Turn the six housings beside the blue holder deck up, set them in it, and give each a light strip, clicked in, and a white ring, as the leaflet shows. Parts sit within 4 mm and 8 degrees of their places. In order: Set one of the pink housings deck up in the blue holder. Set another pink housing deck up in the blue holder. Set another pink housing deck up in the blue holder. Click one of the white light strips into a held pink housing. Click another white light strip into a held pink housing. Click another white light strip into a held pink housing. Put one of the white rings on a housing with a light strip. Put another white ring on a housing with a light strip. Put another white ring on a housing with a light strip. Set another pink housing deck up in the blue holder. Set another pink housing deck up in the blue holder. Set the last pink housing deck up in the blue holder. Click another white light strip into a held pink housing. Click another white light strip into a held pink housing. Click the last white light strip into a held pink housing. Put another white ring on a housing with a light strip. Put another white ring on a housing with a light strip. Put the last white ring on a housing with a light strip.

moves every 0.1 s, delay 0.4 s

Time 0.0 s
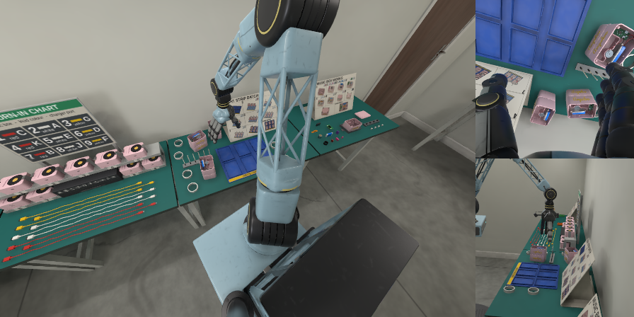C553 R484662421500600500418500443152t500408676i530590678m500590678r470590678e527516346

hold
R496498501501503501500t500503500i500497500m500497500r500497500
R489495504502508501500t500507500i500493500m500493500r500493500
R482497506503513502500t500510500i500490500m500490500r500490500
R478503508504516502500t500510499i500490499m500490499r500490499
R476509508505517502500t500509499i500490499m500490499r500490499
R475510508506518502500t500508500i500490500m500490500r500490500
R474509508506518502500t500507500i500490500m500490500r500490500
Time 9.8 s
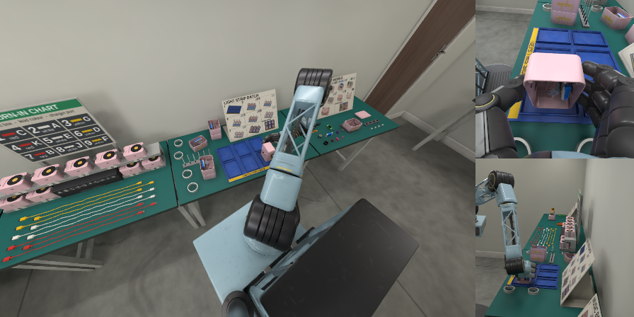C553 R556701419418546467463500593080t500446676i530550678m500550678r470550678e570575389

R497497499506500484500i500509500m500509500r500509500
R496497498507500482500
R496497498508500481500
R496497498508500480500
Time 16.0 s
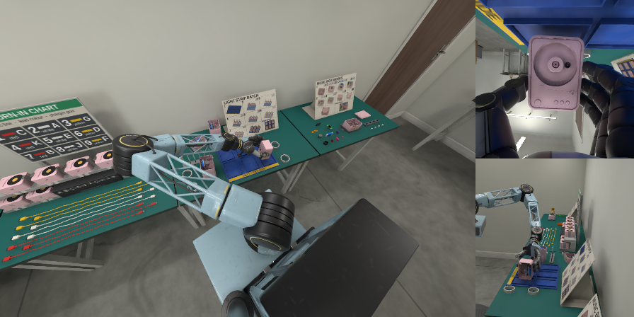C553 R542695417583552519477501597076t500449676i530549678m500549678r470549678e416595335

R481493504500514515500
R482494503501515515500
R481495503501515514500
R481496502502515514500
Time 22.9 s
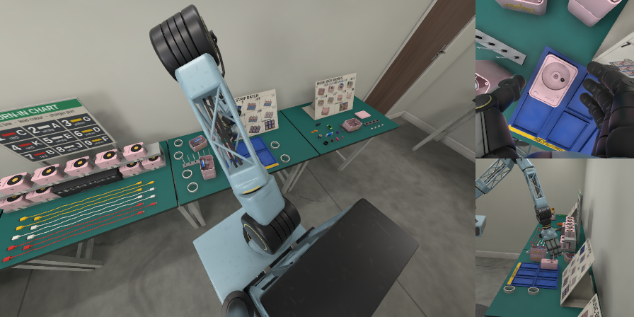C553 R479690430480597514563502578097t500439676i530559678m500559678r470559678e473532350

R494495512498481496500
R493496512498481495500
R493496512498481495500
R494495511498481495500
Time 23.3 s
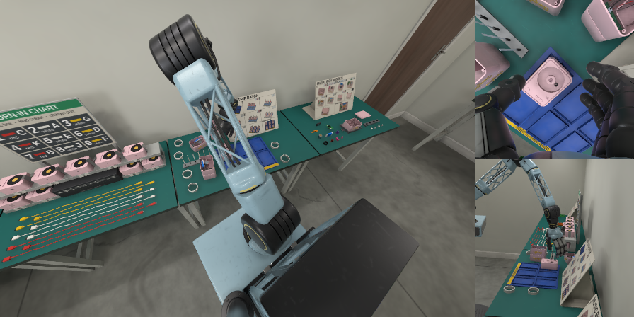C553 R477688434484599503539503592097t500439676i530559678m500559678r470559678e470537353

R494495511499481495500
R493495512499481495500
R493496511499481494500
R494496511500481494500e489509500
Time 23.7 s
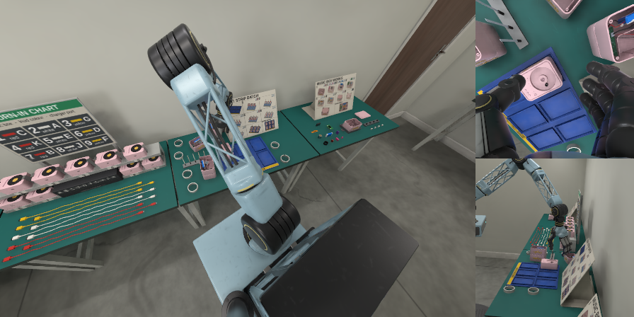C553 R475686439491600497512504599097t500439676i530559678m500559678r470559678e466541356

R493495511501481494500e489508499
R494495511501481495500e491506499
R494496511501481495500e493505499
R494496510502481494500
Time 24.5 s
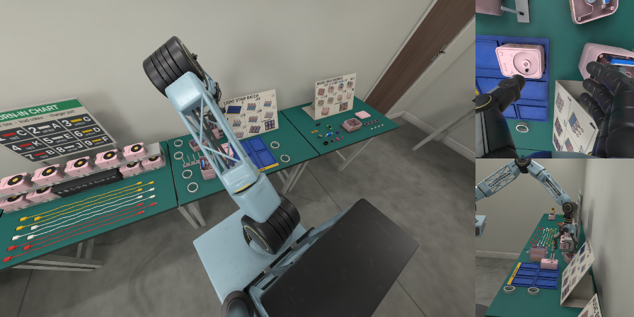C553 R470683448508600496461507592097t500439676i530559678m500559678r470559678e461546356

R493495510504481495500
R494495510504481496500
R494495510504481496500
R495495510505482496500
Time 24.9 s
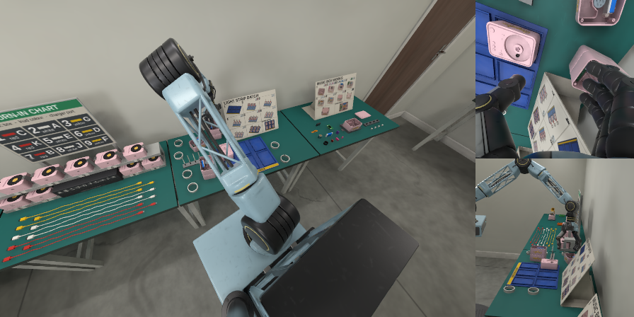C553 R468681453515599503438508578097t500439676i530559678m500559678r470559678e458547355

R494496510505481497500e498496493
R495495510505481497500e500495494
R496495510505481497500
R495495510505481497500
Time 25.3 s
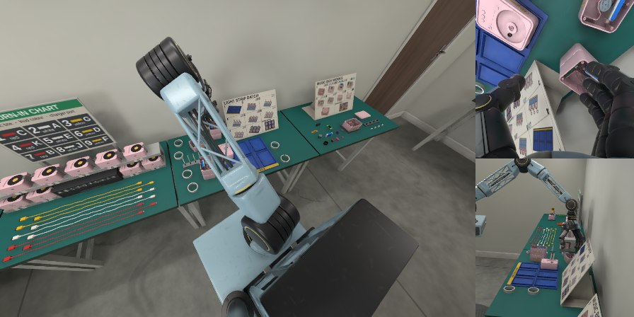C553 R465678458520597514417509555097t500439676i530559678m500559678r470559678e458546353

R495495510506482498500
R495495510506482499500
R496495510506481499500
R496495510506481499500
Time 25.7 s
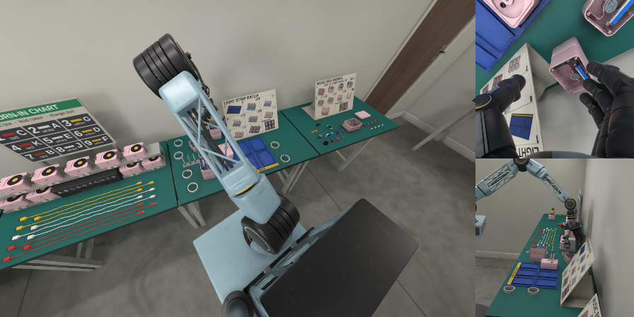C553 R463677462518595524406509534097t500439676i530559678m500559678r470559678e458544351

R496496510506481499500
R496497510506482500500
R497500509505484501500
R497509507504487501500
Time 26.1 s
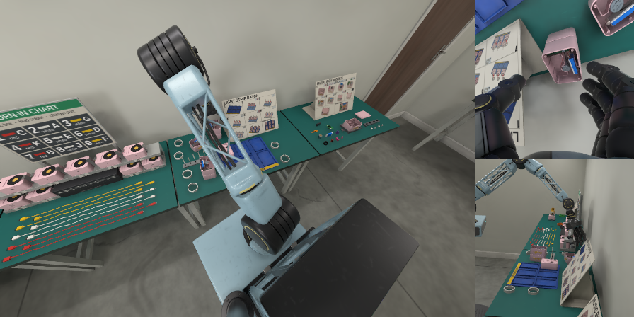C553 R461675466512592536401510508097t500439676i530559678m500559678r470559678e463540351

R498517505503491501500
R499523502501495501500
R500522501
R500515500
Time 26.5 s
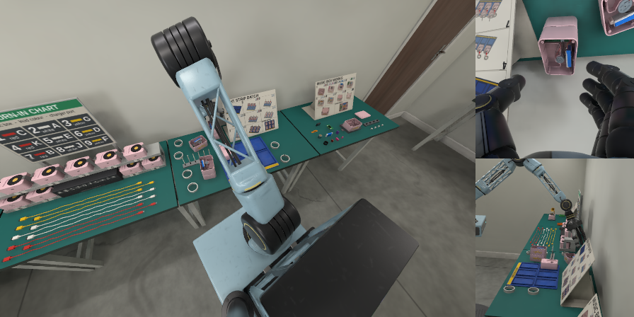C553 R459675471502589545402511482097t500439676i530559678m500559678r470559678e472536355

hold
hold
hold
R502512500501500499500
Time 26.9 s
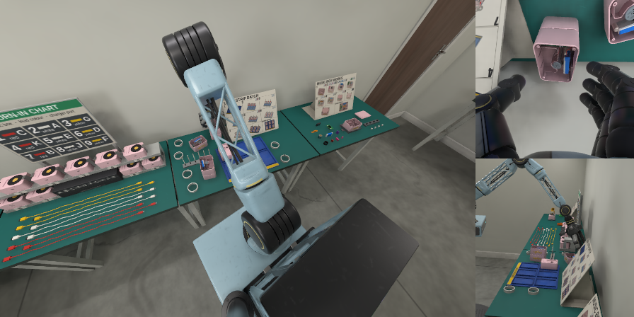C553 R458683472499589546403511478097t500439676i530559678m500559678r470559678e474539359

R503525501t500503500i500499500m500499500r500498500
R502533500t500507500i500496500m500495500r500495500
R502531501501500500500t500510500i500492500m500492500r500492500
R501524500t500511500i500490500m500490500r500490500
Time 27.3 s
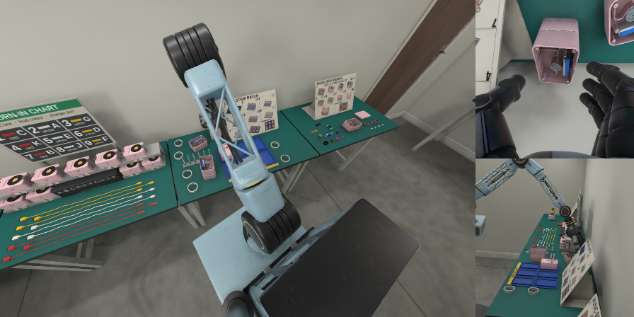C553 R459685472499588547403511478097t500439676i530559678m500559678r470559678e473541360

R500515500i500490500m500495500r500495500
R500507500t500499500i500495500m500495500r500495500
Rt500509499
Rt500521497i500491499m500490499r500490499
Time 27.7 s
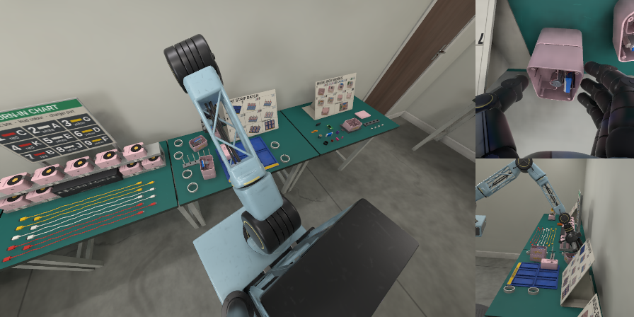C553 R459697472500588547403512478082t500447676i530552678m500552678r470552678e470548365

Rt500531494i500487498m500486498r500486498
Ri500486498
Rt500530495i500484498m500484498r500484498
R500498499t500527495i500485498m500485498r500485498
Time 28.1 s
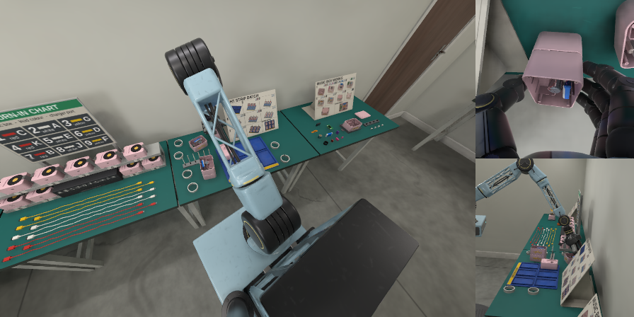C553 R459699472500588548403511478078t500448675i530550678m500550678r470549678e470549366

R500484499t500526496
R501469498i500486498m500486498r500486498
R504465487496504499500t500525496e498478478
R507475474492508498500i500487499m500487499r500487499
R509487465488511497500
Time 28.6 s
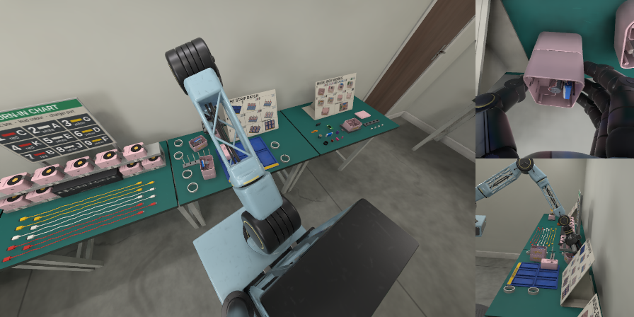C553 R459697471500588547403511478077t500449675i530549678m500549678r470549678e471547365

R514494461486513497500t500524497
R518498464485514498500
R519499468485514498500
R522499474484514499500
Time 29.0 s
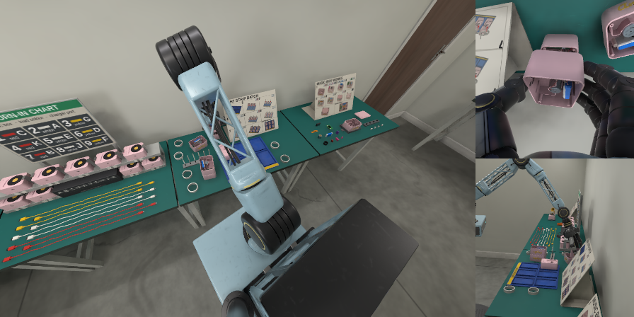C553 R461687465504591541402512484077t500449675i530550678m500549678r470549678e470541358

R523499479484514500500
R525500485484514501500
R526500490484514502500
R529500496485514502500e517512524
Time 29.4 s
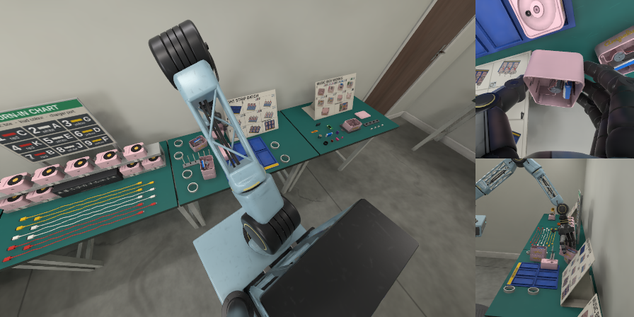C553 R470686449513598517401513503077t500449675i530550678m500550678r470549678e470537354

R530500501485514503500e519515527
R531500504485514504500e523518530
R532501506485514505500e526519532
R533501506486514506500e529520532
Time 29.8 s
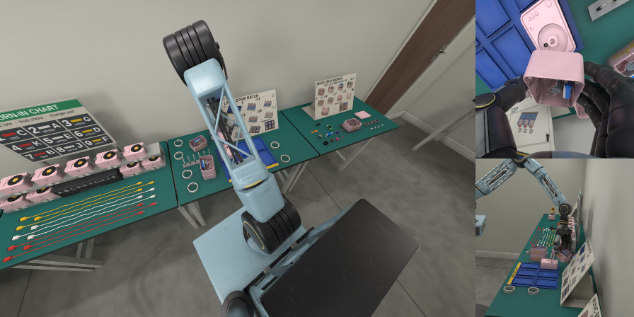C553 R480685443512599494403513520077t500449675i530550678m500550678r470549678e476540361

R532501506486514507500e531521531
R533501506486514507500
R533500506487514508500
R533501505487514508500
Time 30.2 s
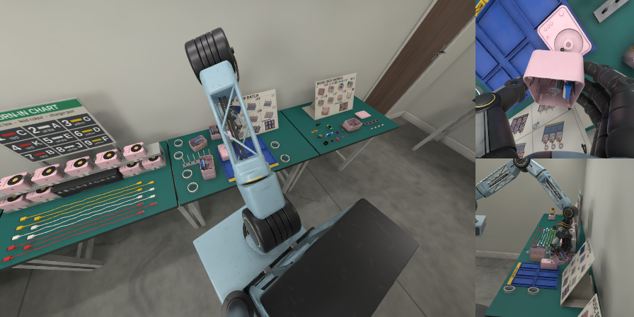C553 R491685444504597475407513535077t500449675i530550678m500550678r470549678e483545370

R533500505488514509500
R533501505488514510500
R533501505489514510500
R533501504489514511500
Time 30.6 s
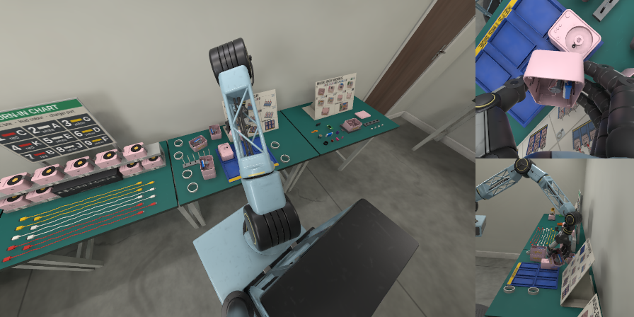C553 R504685446487590458414512550077t500449675i530550678m500550678r470549678e497553382

R532501504490514511500
R533502504490514512500e543527514
R533501504491514512500e543527512
R533501503492514513500e545525509
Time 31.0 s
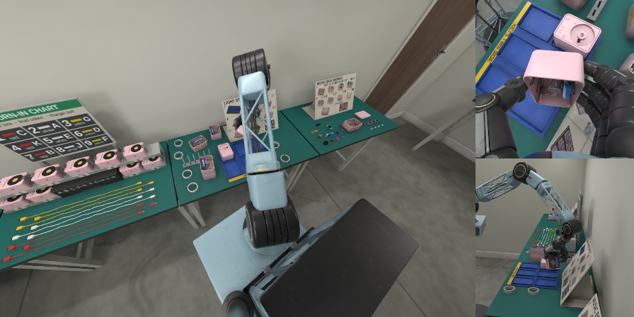C553 R518685448464577448426510566077t500449675i530550678m500550678r470549678e518565393

R533502503492514513500
R530506502493513512500
R525511502495511510500
R517517501497508508500
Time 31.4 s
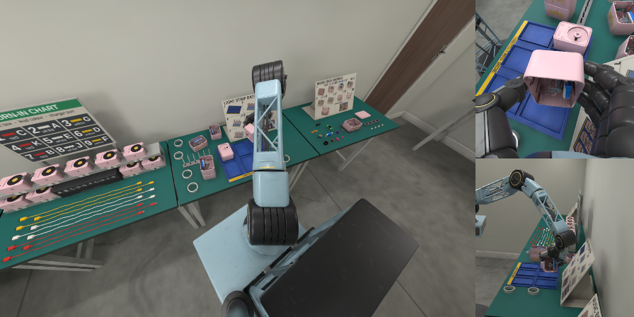C553 R531685450442563448439508579077t500449675i530550678m500550678r470549678e536575398

R511524501498506506500
R505527501
R502523500
R500512499
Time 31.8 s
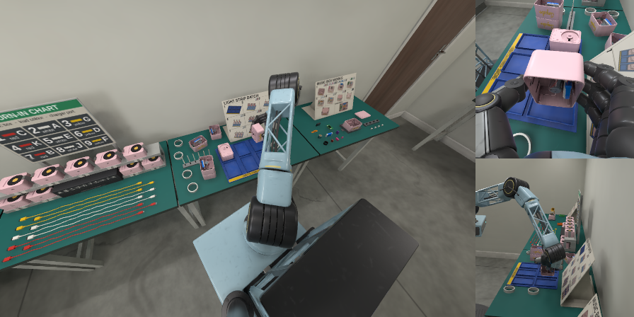C553 R541688451427550454450506586077t500449675i530550678m500550678r470549678e548583399

hold
hold
R499500500
R499500500
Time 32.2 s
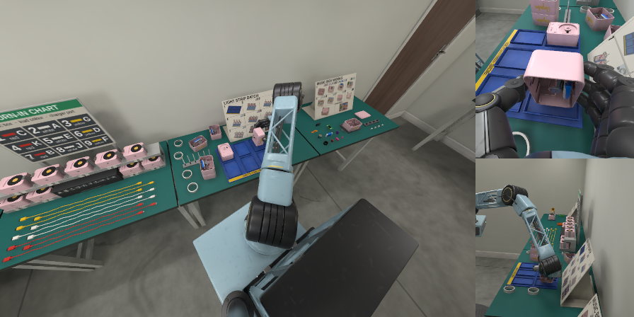C553 R543698451423547456453506588077t500449675i530550678m500550678r470549678e554593401

hold
R500500500
R500503500
R500505500
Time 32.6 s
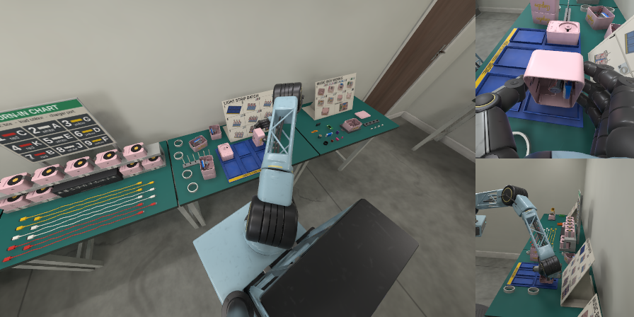C553 R543699451423547456453506588077t500449675i530550678m500550678r470549678e554594401

R500505500
R500504500500501500500
R500505499
R500505499
R500505500e498506502
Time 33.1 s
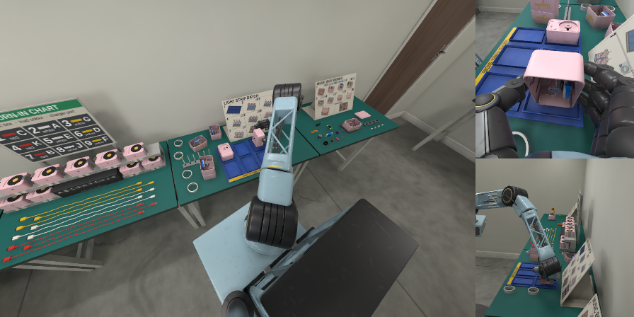C553 R543700451423547456453506588077t500449675i530550678m500550678r470549678e554595401

R500505500e497505502
R500500500e501498499
R500499500
hold
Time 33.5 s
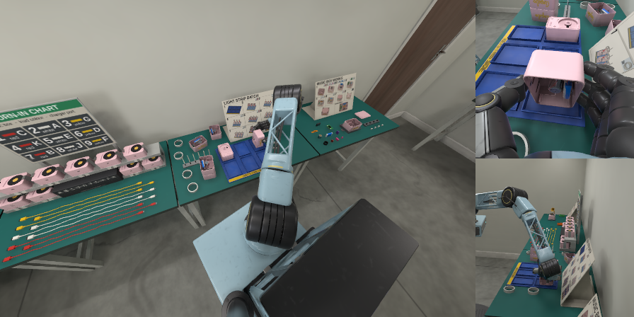C553 R543702451423547457454506588077t500449675i530550678m500550678r470549678e554596401

hold
hold
hold
Rt500513499i500493500m500493500r500493500
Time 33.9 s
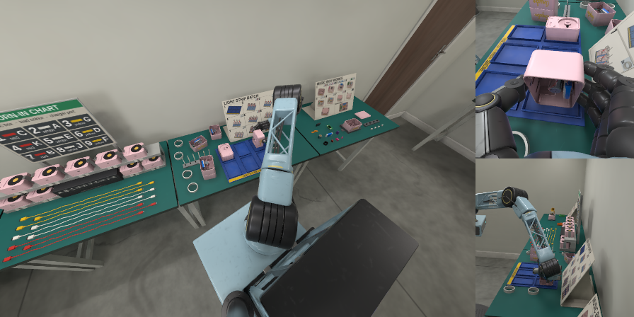C553 R543702451423547457454506588077t500449676i530550678m500550678r470549678e555596401

R500499500t500499500i500499500m500499500r500499500
Ri500501500m500501500r500501500
hold
Rt500501500i500501500m500501500r500501500
R500499500500500499500t500499500i500501500m500501500r500501500
R499499499501500497500t500495500i500505500m500505500r500505500
R498499499503500494500t500490500i500508500m500508500r500509500
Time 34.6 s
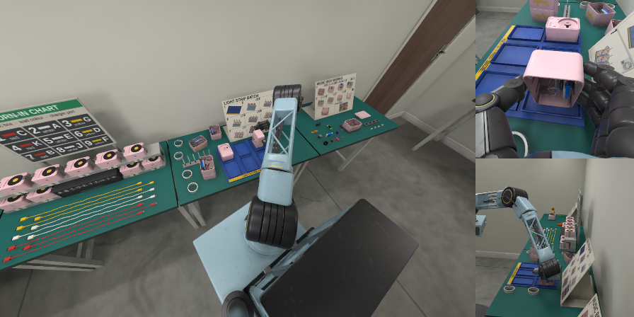C553 R543702451423547457454506588081t500447676i530551678m500551678r470551678e555596401

R497498499505501489500t500490500i500509500m500509500r500509500
R497497498507501484500t500493500
R496496498508501481500t500497500
R495497498508500481500
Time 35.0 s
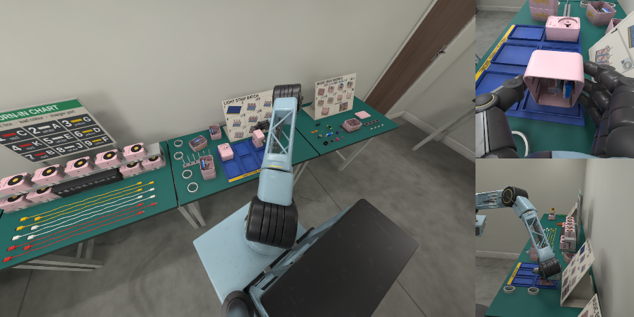C553 R543702451424549457454506589086t500445676i530554679m500554678r470554678e553593401

R496498499508500481500
R496498499508500481500
R495497498509500481500e457466485
R495497497509500481500
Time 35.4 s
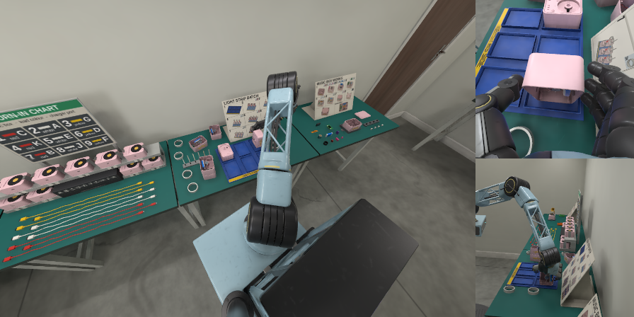C553 R542701450434566463457507590100t500437676i530561679m500561678r470561678e545581399

R494498498508500480500
R495498498508500480500
R494499498509500481500
R494498498509500481500
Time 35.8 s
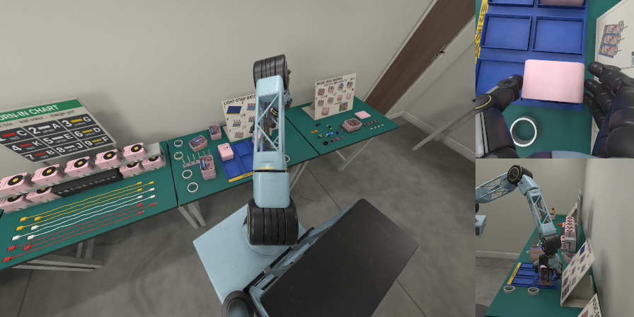C553 R540701450457586474459507591101t500437676i530561678m500561678r470561678e525563392

R494499498508500481500
R494499498508499481500
R494501497508499481500e446497482
R494500497508500480500
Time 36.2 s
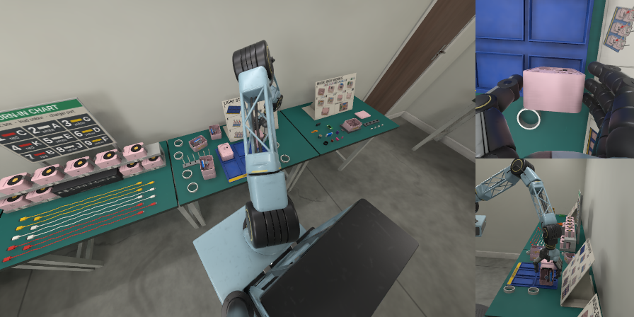C553 R539700449481597485462507592101t500437676i530561678m500561678r470561678e508553385

R493501498508500480500
R494501498509499480500
R495502497509499481500
R494501497508500481500
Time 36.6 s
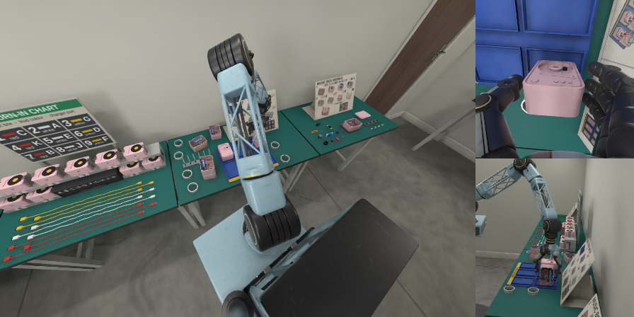C553 R538700449507600497463506593101t500437676i530561678m500561678r470561678e488551378

R494502498508500480500
R495502499508499480500
R495502498509499480500
R496502498509499480500
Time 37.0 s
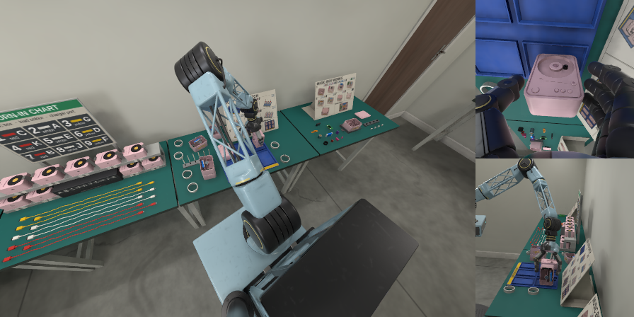C553 R536700448533594509464504593101t500437676i530561678m500561678r470561678e464558370

R495503498508499480500e441564468
R495503498508499480500e450566469
R496503498508499481500e456568468
R496504497508499481500e462572468
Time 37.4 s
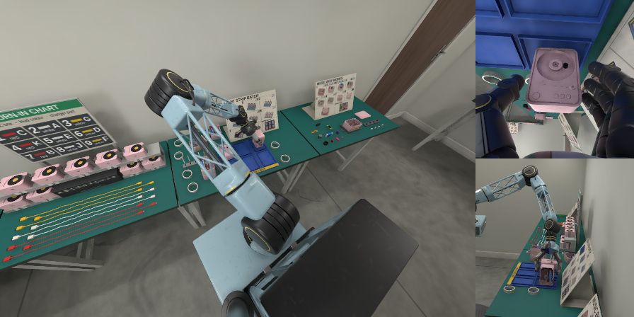C553 R535700447556580520464502593101t500437676i530561678m500561678r470561678e438577359

R496504498508499481500e467573466
R497503498508499482500e474573467
R498503498506499486500
R499502499504500490500
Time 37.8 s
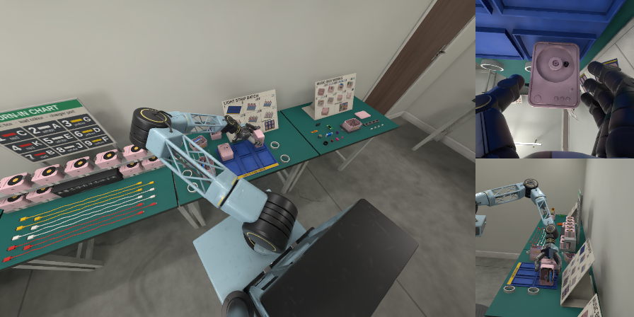C553 R533700447574561529463501593101t500437676i530561678m500561678r470561678e420603346

R500501500502500494500
hold
hold
hold
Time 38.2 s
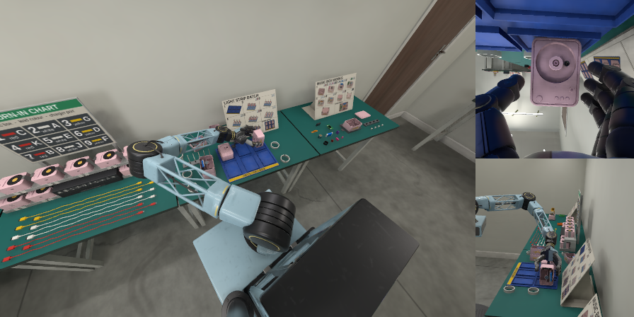C553 R533700447585541534462500593101t500437676i530561678m500561678r470561678e413625336

R503501502t500505500i500498500m500498500r500497500
R506501504t500509500i500494500m500494500r500494500
R508502505t500512500i500491500m500491500r500491500
R507502504499499500500i500489500m500489500r500489500
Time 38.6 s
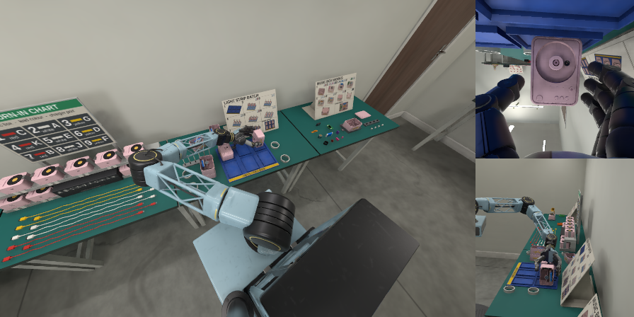C553 R532700447586537535462500593101t500437676i530561678m500561678r470561678e412628335

Rt500506500i500489500m500489500r500490500
Rt500492500i500496500m500495500r500495500
Rt500499500i500501500m500501500r500500499
Rt500513499i500497499m500497499r500497499
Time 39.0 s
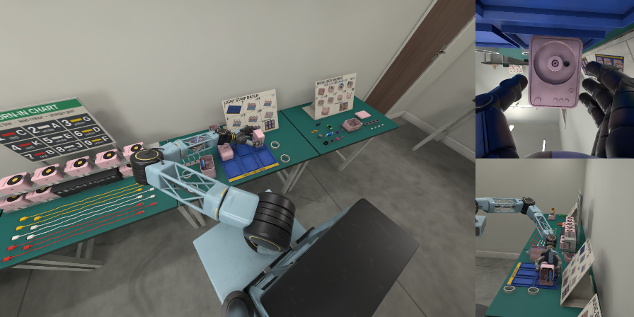C553 R535700448586537535462500593086t500445676i530555678m500555678r470554678e414629338

Rt500526497i500490499m500490499r500490499
Rt500531495i500485498m500485498r500485499
Rt500528495
Ri500483498m500483498r500483498
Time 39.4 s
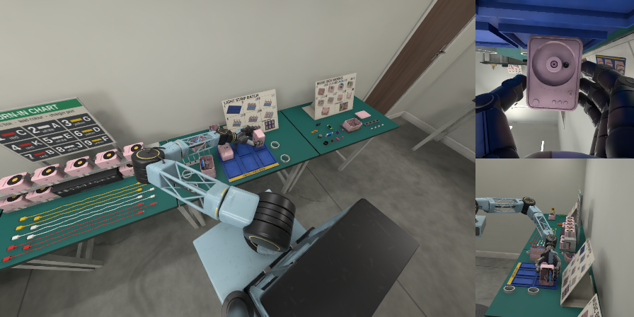C553 R535701448586537535462501592082t500444676i530549678m500549678r470549678e414629338

R500498500500501501500t500525496i500485498m500485498r500484498
R498490499499504504500t500523496i500486498r500485498
R497482498497507507500m500486498
R495480498496511510500t500522497i500487499r500486499
R494484498496513513500m500487499r500487499
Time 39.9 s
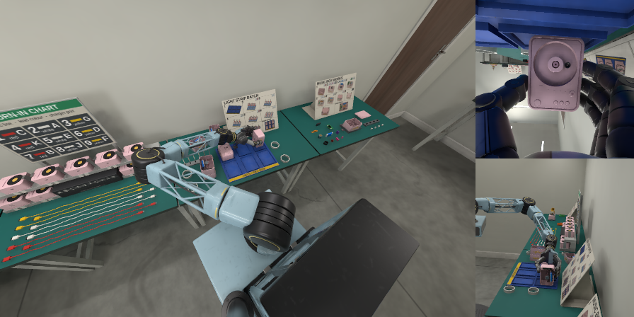C553 R535701448586537535462501592076t500449676i530549678m500549678r470549678e414628338

R493487498496514514500t500522497i500488499
R494487497497515514500
R494488497498515514500t500521497
R494488497498515515500
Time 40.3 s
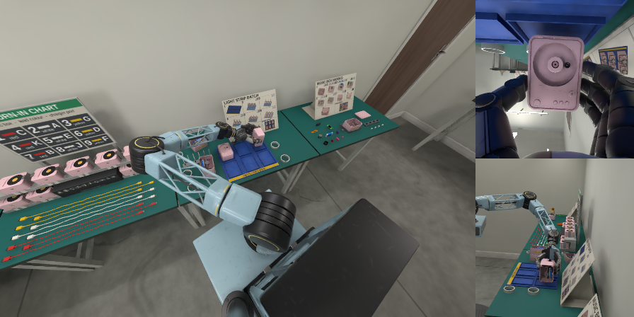C553 R533695447585548524472501596076t500449676i530548678m500548678r470548678e419607345

R494490497499515515500
R494490497500515515500
R494492496500514515500
R494493496501514515500
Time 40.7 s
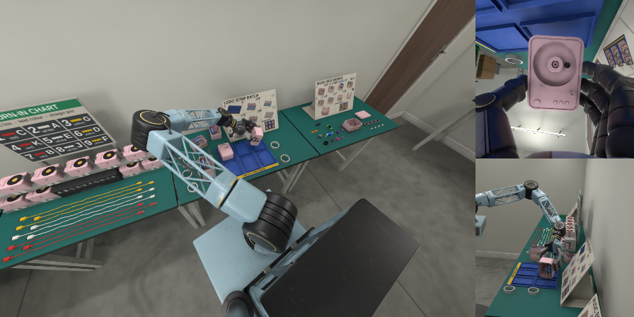C553 R531690446578562508490501599076t500449676i530548678m500548678r470548678e427593352

R495494496502515514500
R494495496503515514500e525476511
R494496496504514514500e524476509
R495497496504514514500e525476508
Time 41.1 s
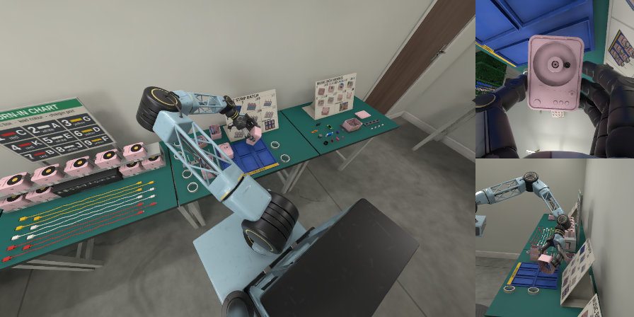C553 R528687444563577493510501599076t500449676i530548678m500548678r470548678e438577359

R495499496505514514500e525477507
R495500495506515514500e525478505
R495501494506515513500
R495502494507514513500
